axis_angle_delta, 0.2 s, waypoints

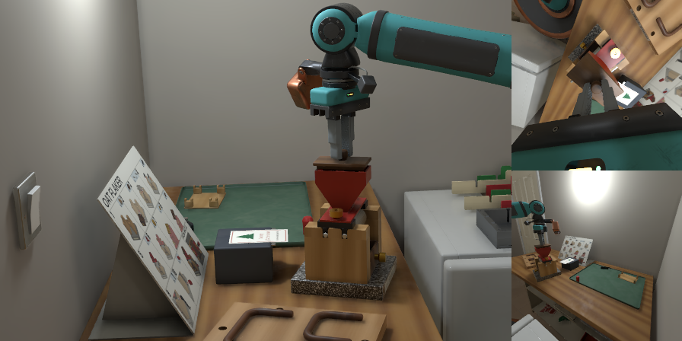R 476 -141 256, -1 -1 -100, 71 70 -1, 19. Base. Camera 557 1390 616, 5 -97 -25, -100 -4 -5

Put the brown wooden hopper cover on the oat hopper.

position: 0.0 0.0 -0.8; gripper: 1.0
base: 0.0 0.0 0.0
